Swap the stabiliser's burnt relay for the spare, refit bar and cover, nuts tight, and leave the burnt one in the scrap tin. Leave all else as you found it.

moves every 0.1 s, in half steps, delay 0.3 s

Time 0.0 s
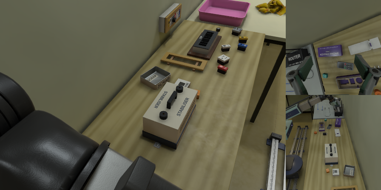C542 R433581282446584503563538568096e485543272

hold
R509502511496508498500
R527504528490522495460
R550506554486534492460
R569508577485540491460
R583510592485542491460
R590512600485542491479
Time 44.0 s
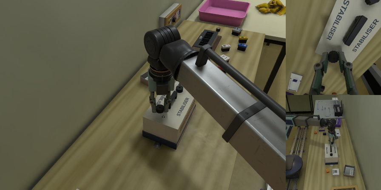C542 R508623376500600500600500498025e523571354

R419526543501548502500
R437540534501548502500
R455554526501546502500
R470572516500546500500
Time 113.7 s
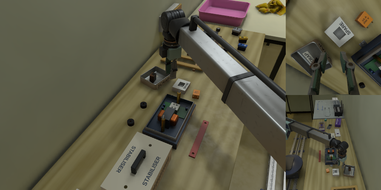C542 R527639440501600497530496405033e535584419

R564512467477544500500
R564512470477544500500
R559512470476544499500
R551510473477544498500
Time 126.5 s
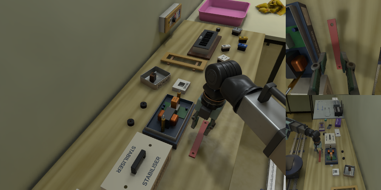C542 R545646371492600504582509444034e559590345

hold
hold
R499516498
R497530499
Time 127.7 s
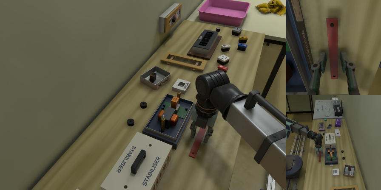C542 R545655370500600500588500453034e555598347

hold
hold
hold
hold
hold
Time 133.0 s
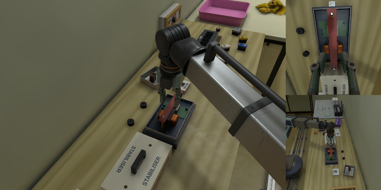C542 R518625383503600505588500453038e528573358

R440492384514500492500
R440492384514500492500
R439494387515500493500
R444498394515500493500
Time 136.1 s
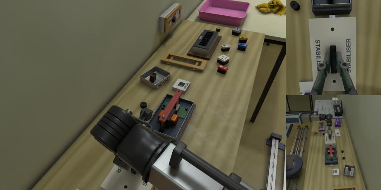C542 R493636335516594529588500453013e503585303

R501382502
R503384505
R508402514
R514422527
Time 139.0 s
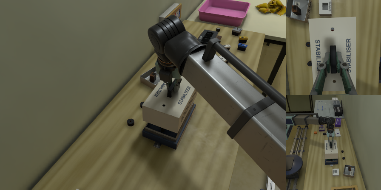C542 R521617390516594529588500453013e525566352

R502524499
R502520499
R500514500
hold
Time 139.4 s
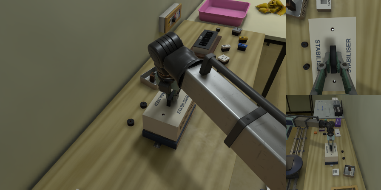C542 R521626390516594529588500453013e525575352

hold
R500502500500500500529
hold
hold
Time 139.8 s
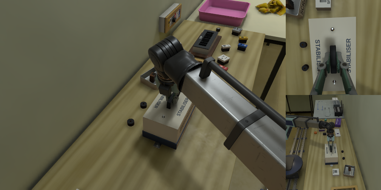C542 R521628389516594529588500453013e526578352

hold
hold
hold
R500496500
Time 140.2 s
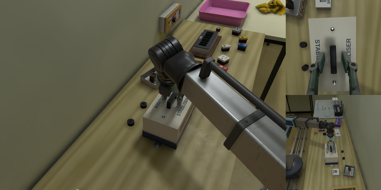C542 R521628390516594529588500453042e526578352

R500476500
R498456501
R493442507496490500500
R483444515490482499500
R467458530485474498500
R448478546483470499500
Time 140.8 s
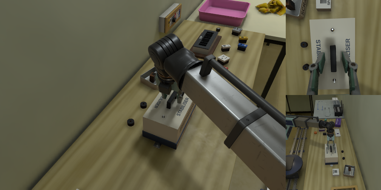C542 R521625390516594529588500453042e525575352

R431500564483468499500
R421516574483468499500
R421526574484470501500
R427532569484470501500
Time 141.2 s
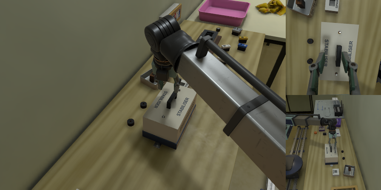C542 R517617394513596525594496465042e522567359

R440540556485468502500
R454550543485468502500
R467564527486468504500
R478574518486468504500
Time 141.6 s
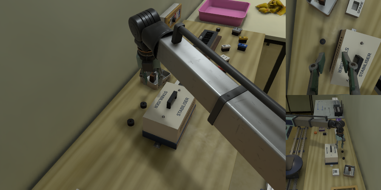C542 R504621406509598517598493483042e511569375

R489588509487468506500
R495598503485468507500
R498590501485468507500
R499570498487470506500
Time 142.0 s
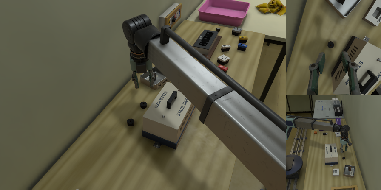C542 R497630412506599510600494503042e507577385

R499542498490480504500
hold
R500506500498496501500
hold
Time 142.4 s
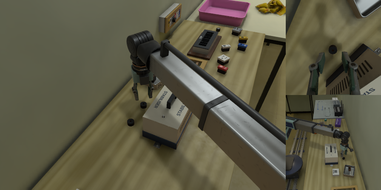C542 R496645412501600502598499521042e508590390

hold
hold
R500522500
R500540500
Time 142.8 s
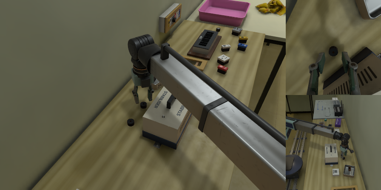C542 R496648412500600500596500526042e509592391

R500546500
R500536500
hold
hold
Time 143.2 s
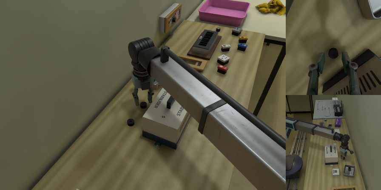C542 R496652412500600500596500526042e509594391

hold
R500500500500500500460
R500500500500500500460
R500500500500500500460
R500500500500500500463
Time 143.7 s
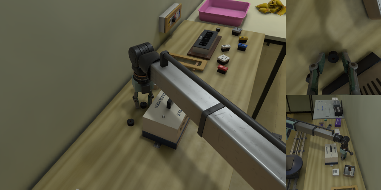C542 R496655412500600500596500526042e509598391

hold
hold
R500496500
R500476500500502500500
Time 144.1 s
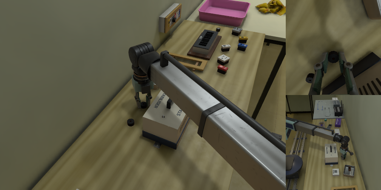C542 R496655412500600500596500526026e509598391

R500450500500504500500
R499414498
R499388498500504500500
R502378499500504500500
R504382500500506500500
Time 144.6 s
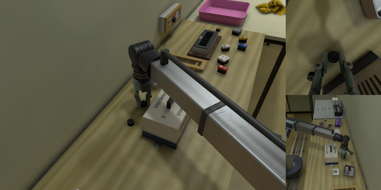C542 R496652412500600500597500525025e509596391

R513400499500506500500
R524420497500506500500
R542444493
R559464489500504500500
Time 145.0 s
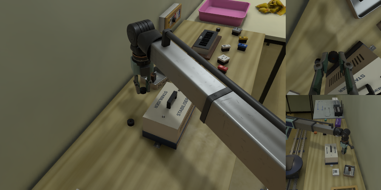C542 R497633412500600500597500523025e509579390

R581486483500504500500
R598502479500506500500
R614514479500506500500
R617520480499506498500
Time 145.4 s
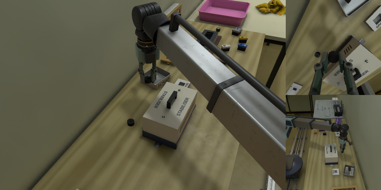C542 R503621411500600500598500520025e515568389

R599524481
R573524485499504498500
R542520493500504500500
R520514497500506500500
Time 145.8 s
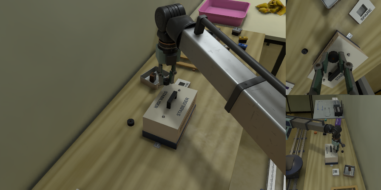C542 R520623408500600500599500517025e531570385

R504508500
R500504500
hold
hold
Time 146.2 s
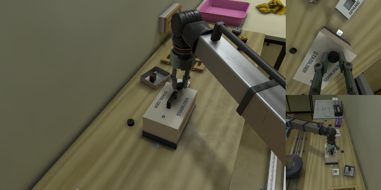C542 R530626406500600500599500514025e539573383

R500502500
R500504500
R500506500
R500508500
R500510500
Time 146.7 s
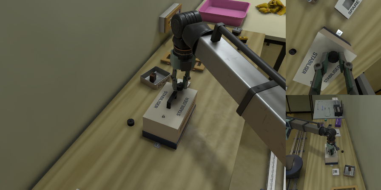C542 R530627406500600500599500513025e539573383

R500510500500508500500
R500508500500546500500
R500506500500590500500
R500506500500622500500
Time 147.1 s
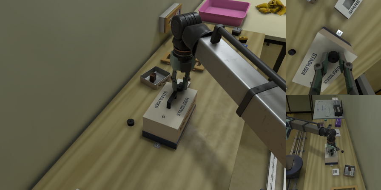C542 R530628406500600500599500513025e539575383

R500506500500636500500
R500506500500642500500
R500506500500642500500
R500506500500642500500
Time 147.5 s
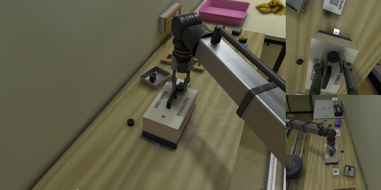C542 R530628406500600500597500474025e540575383

R500506500500642500500
R500506500500644500500
R500506500500644500500
R498506501500644500500
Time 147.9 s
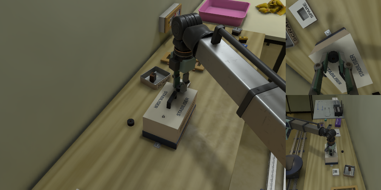C542 R530628406500600500547500412025e540575383

R498506501500642500500
R498506501500642500500
R498506501500642500500
R498506501500642500500
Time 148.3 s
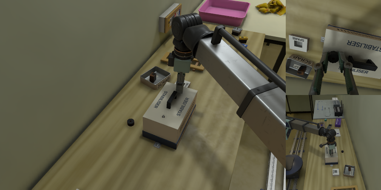C542 R530628406500600500467500406025e540575383

R498506501500642500500
R498506501500644500500
R498506501500644500500
R498506501500644500500
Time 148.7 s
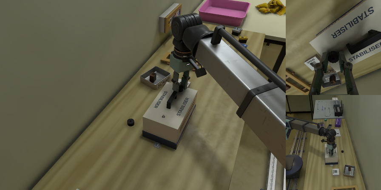C542 R530628405500600500409500460025e540575383

R498506501500642500500
R499506503500642500500
R501506502500642500500
R501506502500642500500
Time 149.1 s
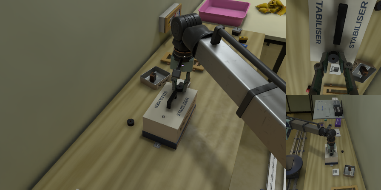C542 R530628405500600500408500540025e539575383

R500506500500642500500
R500506500500644500500
R500506500500644500500
R500506500500644500500
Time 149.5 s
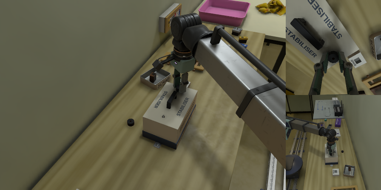C542 R530628406500600500466500594025e539575383

R501506502500634500500
R500506500500596500500
R500506500500552500500
R500506500500520500500
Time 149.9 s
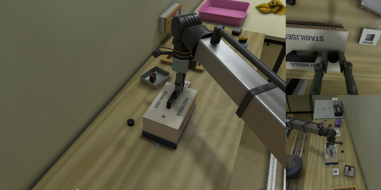C542 R530628406500600500547500588025e539575383

hold
hold
hold
R500506500500496500511
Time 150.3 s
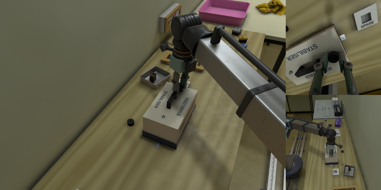C542 R530629406500600500579500562025e539575383

R500506500500486500500
R500506500500448500500
R500502500500408500500
R500498500502376499500
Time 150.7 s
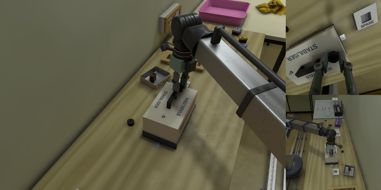C542 R530629406500600500578500562027e540575383

R500498500500364500500
R500498500500360500500
R500500500500360500500
R500500500500360500500
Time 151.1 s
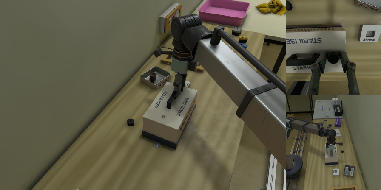C542 R530629406500600500537500593037e540576383

R500500500500360500500
R500500500500360500500
R500500500500360500500
R500500500500360500500
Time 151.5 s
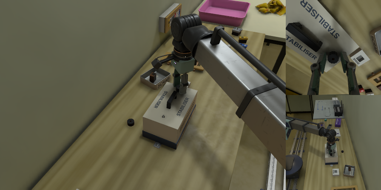C542 R530629406500600500458500591037e539575383

R500500500500360500500
R500500500500360500500
R500500500500360500500
R500500500500360500500
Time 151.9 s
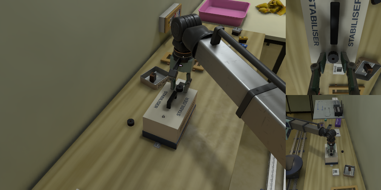C542 R530629406500600500405500532037e540575383

R500500500500358500500
R500500500500358500500
R500500500500360500500
R500500500500360500500
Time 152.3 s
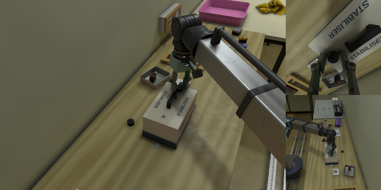C542 R530629406500600500412500453037e540575383

R500500500500360500500
R500500500500360500500
R500500500500360500500
R500498500500360500500
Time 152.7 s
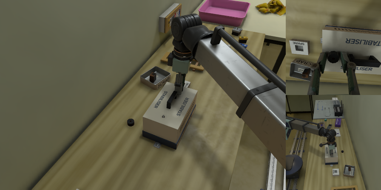C542 R530629406500600500475500403037e540575383

R500498500500360500500
R500498500500360500500
R500500500500358500500
R500500500500358500500
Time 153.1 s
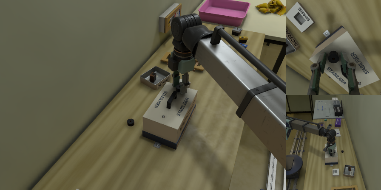C542 R530629406500600500553500415037e540575383

R500500500500366500500
R500500500500406500500
R500500500500450500500
hold
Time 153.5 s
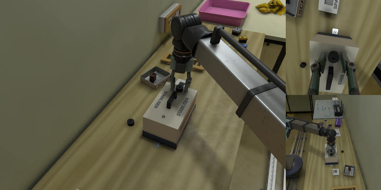C542 R530629406500600500598500481037e539575383

R500500500500496500463
hold
hold
hold
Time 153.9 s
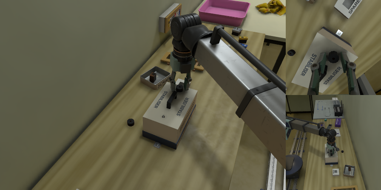C542 R530629406500600500599500513037e539575383

R500500500500508500500
R500500500500546500500
R500500500500590500500
R500500500501624502500
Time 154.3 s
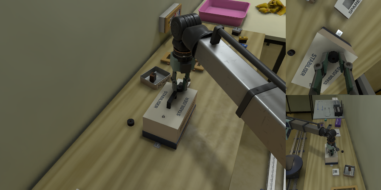C542 R530629406500600500599500513026e539575383

R500500500500636500500
R500500500500640500500
R500500500502640499500
R500500500502642499500
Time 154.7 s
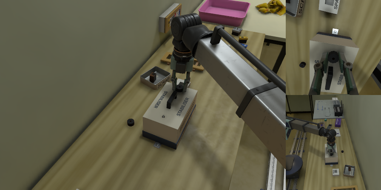C542 R530629406500600500593500463025e539575383

R500500500502642499500
R498500501500642500500
R498500501500640500500
R498500501500640500500
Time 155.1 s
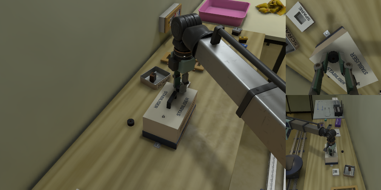C542 R530629406500600500537500407025e540575383

R498500501502642499500
R498500501502642499500
R498500501502642499500
R498500501502640499500
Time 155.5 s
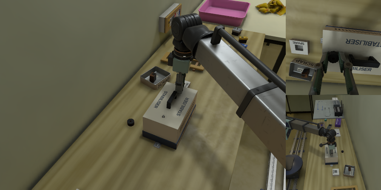C542 R530629406500600500457500410025e540575383

R498500501500642500500
R498500501500642500500
R498500501500642500500
R498500501500640500500
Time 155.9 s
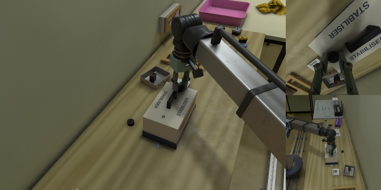C542 R530629406500600500405500470025e540575383

R498500501500640500500
R500500500500642500500
R500500500500642500500
R500500500500642500500
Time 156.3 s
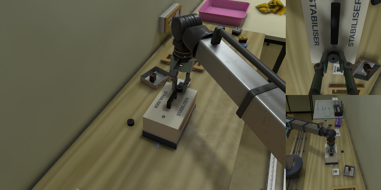C542 R530629406500600500413500550025e540575383

R500500500500642500500
R500500500500642500500
R500500500500642500500
R500500500500640500500
